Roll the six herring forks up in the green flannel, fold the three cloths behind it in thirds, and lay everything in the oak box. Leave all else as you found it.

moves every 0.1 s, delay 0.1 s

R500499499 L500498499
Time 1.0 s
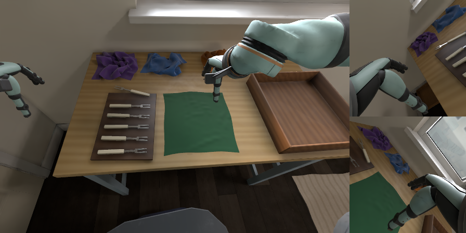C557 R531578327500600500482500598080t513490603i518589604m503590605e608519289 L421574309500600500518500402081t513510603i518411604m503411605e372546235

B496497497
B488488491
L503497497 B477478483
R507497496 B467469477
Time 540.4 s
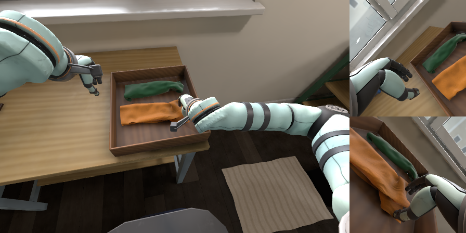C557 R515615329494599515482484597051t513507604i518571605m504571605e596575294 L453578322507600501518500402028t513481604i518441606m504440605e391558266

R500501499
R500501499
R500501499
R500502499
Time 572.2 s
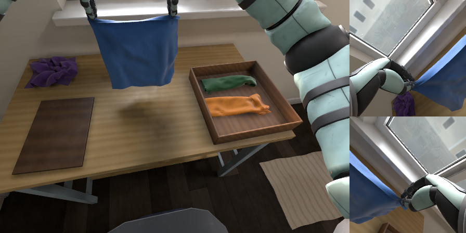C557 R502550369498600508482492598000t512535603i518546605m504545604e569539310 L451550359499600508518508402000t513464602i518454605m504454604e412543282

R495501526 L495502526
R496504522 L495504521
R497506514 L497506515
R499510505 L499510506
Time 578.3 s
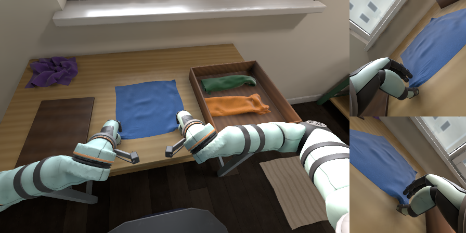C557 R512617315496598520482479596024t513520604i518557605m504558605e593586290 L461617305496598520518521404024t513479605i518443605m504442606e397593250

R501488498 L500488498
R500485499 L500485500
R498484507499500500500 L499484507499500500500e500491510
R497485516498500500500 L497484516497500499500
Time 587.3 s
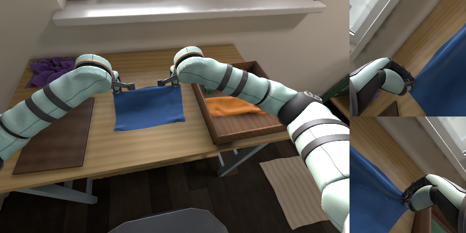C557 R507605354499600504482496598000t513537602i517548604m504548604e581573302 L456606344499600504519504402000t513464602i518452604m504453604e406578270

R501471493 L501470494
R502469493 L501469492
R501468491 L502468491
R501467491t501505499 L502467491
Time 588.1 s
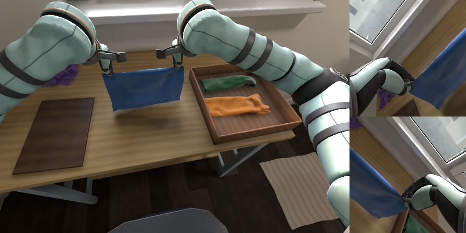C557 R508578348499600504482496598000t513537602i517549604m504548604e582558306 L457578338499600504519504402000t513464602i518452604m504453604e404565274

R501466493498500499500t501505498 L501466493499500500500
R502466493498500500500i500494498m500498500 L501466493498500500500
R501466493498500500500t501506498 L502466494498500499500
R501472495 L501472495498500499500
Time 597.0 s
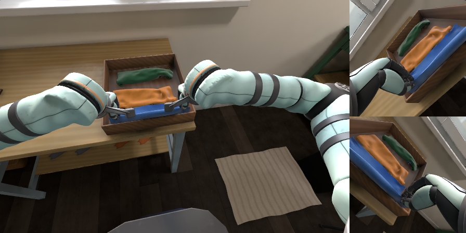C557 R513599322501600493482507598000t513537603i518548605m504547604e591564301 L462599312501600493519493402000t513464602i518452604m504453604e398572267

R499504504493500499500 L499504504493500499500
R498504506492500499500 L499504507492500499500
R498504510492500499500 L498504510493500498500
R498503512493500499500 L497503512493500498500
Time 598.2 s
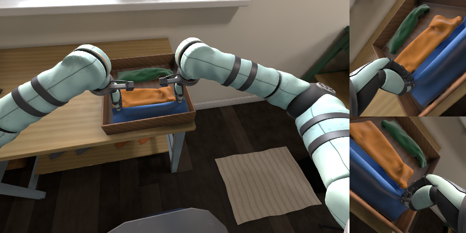C557 R511605335505595470482531594000t513537603i518548605m504547604e584567303 L460605325505595470518469407000t513464602i518452604m504453604e404573271

R498506508 L498506508
R499507508 L498506508e507509500
R499508507501500500500 L499507507501500500500
R499508506502500500500 L499508506502500500500
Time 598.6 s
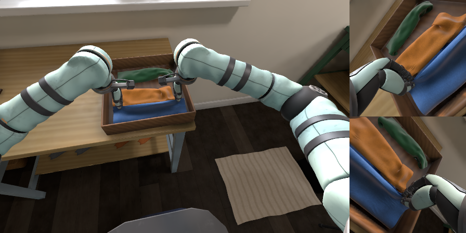C557 R510609339506595470482531593000t513537603i518548605m504547604e582569304 L459609329505595470518469406000t513464602i518452604m504453604e406575271

R499506504503500501500 L499507504503500500500
R499503502503500501500 L500504502503500500500
R500501501 L500501500
hold
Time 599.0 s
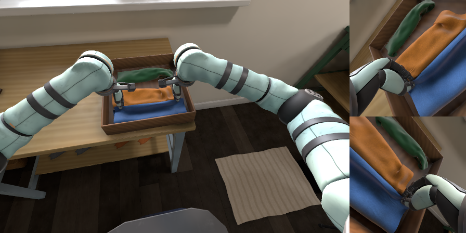C557 R510612341505596473482528594000t513537603i518548605m504547604e581571303 L459612331505596473518472406000t513464602i518452604m504453604e407578271

hold
hold
R500499499501500500500 L500499499501500501500
R500500500 L500500500
R500501500502500500500 L500501501501500500500
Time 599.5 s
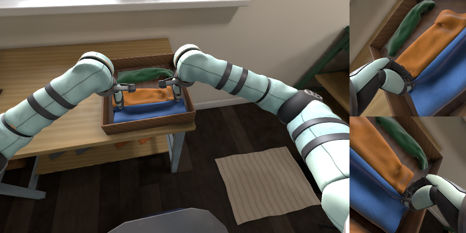C557 R510612342505596474482527595000t513537603i518548605m504547604e581572303 L459612332504596474518473405000t513464602i518452604m504453604e407578270

R499501501 L500501501502500500500
R499501501502500501500 L500500501
L500500500502500500500
hold
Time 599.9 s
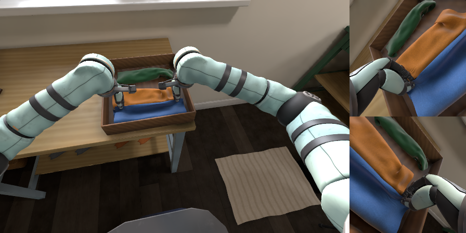C557 R509614342504597476482524595000t513537603i518548605m504547604e581573302 L459613332504597476518475405000t513464602i518452604m504453604e407579270

hold
hold
R500499501t501505498 L499498501t501496499i500504499
R499499503t500499500i500498499m500501500 L499498503t500501500i500501499m500498500
R499498504t500488502i500507501m500508501 L499499504t500512502i500492501m500491501
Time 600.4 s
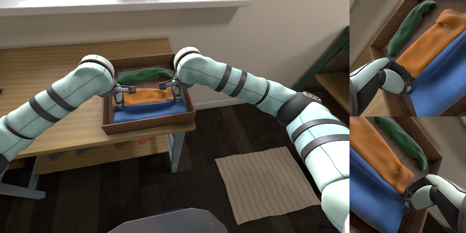C557 R509614343504597476482524595000t513537603i518548605m504547604e581573302 L458614333504597477518476405000t513464602i518452604m504453604e407580270

R500498503t500484502i500509501m500510501 L499499503t500515502i500490501m500490501
R500498502t500485502i500510501m500509501 L500498501i500490501
R500498500i500505500
Rt500497500
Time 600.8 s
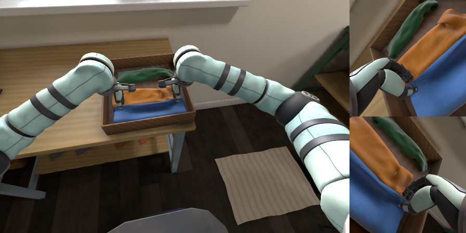C557 R509614344504597476482524595019t513524605i518556605m504556605e580573302 L458614334504597476518476405020t513476604i518444605m504444605e408579270

hold
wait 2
R500497499 L500497499m500499500
R500494500t500499500i500501500m500501500 L500494500t500501500
R500489500 L500489500
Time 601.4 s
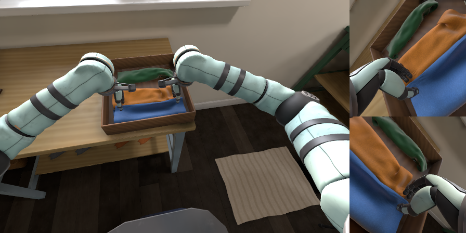C557 R509613344504597476482524595023t513521605i518557605m504558605e580573303 L458613335504597477518476405024t513479604i518442605m504443605e408579270

R500485500 L500485501
R500480501502500500500 L499479501501500501500
R500475502503500500500 L499474501503500501500
R501468501506500501500 L498468502506500501500
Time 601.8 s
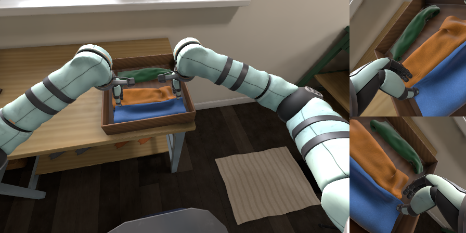C557 R509608345504597477482523596025t513521605i518558605m504558605e580569304 L458608335504597477518477404025t513480604i518442605m504442605e408576272

R502463501509500502500 L496463502509500501500
R504463501509500502500 L493462500509500501500
R505464502508500502500 L490464499508500501500
R507465502507500503500 L485465498507500501500e489490496
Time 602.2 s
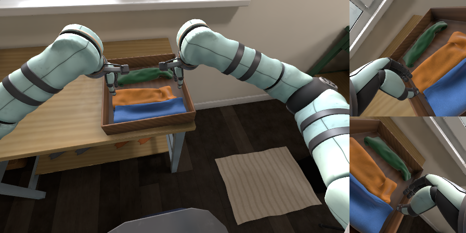C557 R510593347502599489482512598025t513521605i518558605m504559605e583563305 L456593337502599488518488402025t513480604i518442605m504442605e404569273

R509466502506500503500 L480466497507500500500
R509473501505501503500 L481472496506500499500
R507480500504500502500 L485480496504500499500
R504489500e501501499 L492489497
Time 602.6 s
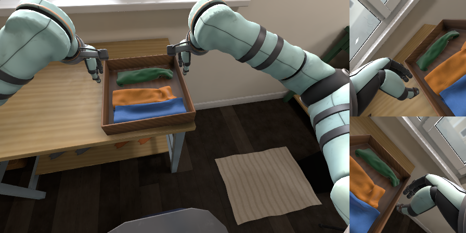C557 R513580348497600498482501598025t513521605i518558605m504559605e587557305 L448580336503600499518499402025t513480604i518442605m504442605e398565270

hold
R500499499
hold
hold
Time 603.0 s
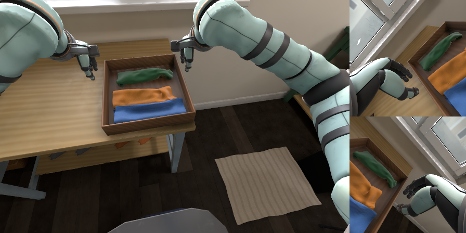C557 R514578349497600500481500598025t513521605i518558605m504559605e588557304 L446578336503600500518500402025t513480604i518442605m504442605e396564269

hold
B500501500
B501506500
R500498499 B503512500
B504518500
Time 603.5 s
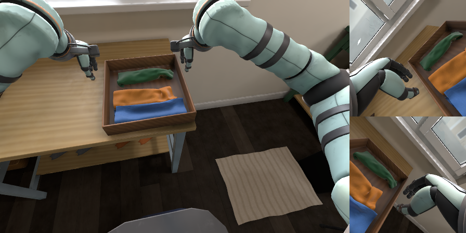C557 R514578349496600500481500598025t513521605i518558605m504559605e588557305 L446577336503600500518500402025t513480604i518442605m504442605e396564269

B505524500
B506530499
B507536499
B509541500
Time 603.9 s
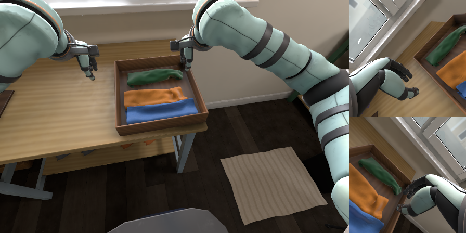C557 R514578349497600500481500598025t513521605i518558605m504559605e589557305 L446577336503600500518500402025t513480604i518442605m504442605e398564269

B510546500
B510551499
B511555499
B512558500
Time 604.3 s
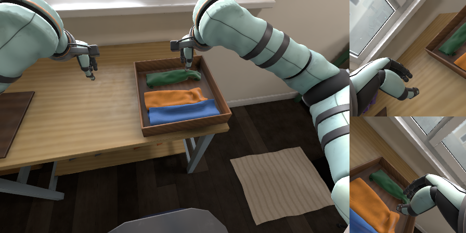C557 R514578349497600499481500598025t513521605i518558605m504559605e591557304 L446578336503600500518500402025t513480604i518442605m504442605e399564269

B513562500
B514564499
B514567499
B514569499
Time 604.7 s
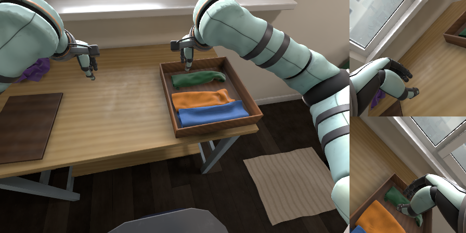C557 R514578349497600500481500598025t513521605i518558605m504559605e592557304 L446578336503600500518500402025t513480604i518442605m504442605e400564269

B514570499
B515570500
B515571500
B515570499
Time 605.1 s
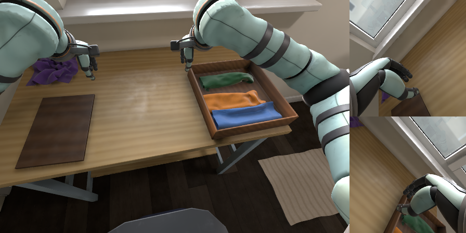C557 R514578349497600500481500598025t513521605i518558605m504559605e592557305 L446577336503600500518500402025t513480604i518442605m504442605e400564269

B514569499
B514568499
L500498498501500500500 B513565499
L501498499 B513563500
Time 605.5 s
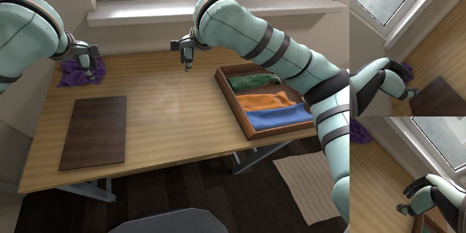C557 R514578349497600500481500598025t513521605i518558605m504559605e592557304 L446578336503600500518500402025t513480604i518442605m504442605e400564269

B513561500
B512557499
B511552499
B510548500
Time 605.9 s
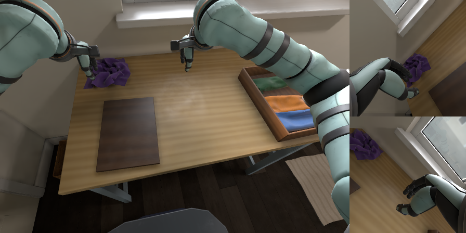C557 R514578349497600500481500598025t513521605i518558605m504559605e592557304 L447578336503600501518500402025t513480604i518442605m504442605e400564269

B509543500
B508538499
B507533499
B505527500
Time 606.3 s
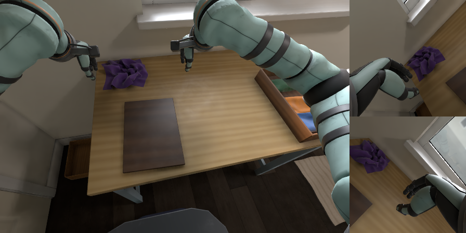C557 R514578349497600500481500598025t513521605i518558605m504559605e591557304 L447578336503600501518500402025t513480604i518442605m504442605e399564269

B504521500
B503515500
B502508500
hold
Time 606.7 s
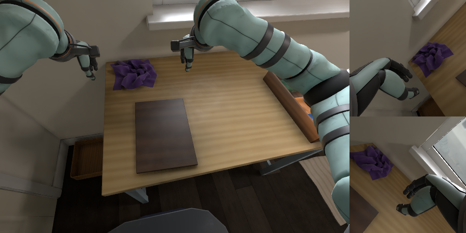C557 R514578349497600500481500598025t513521605i518558605m504559605e589557304 L447578336503600501518500402025t513480604i518442605m504442605e398564269

hold
hold
hold
hold
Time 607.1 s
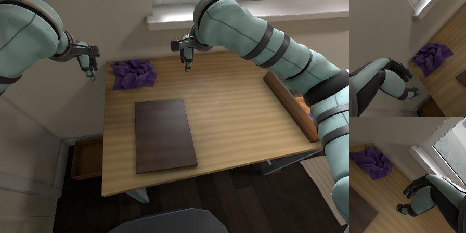C557 R514578349497600500481500598025t513521605i518558605m504559605e588557304 L446577336503600501518500402025t513480604i518442605m504442605e396564269

hold
hold
hold
R493504503500497500500 L501504504500501500500
R484511507500494500500 L501511511500502500500t500499500
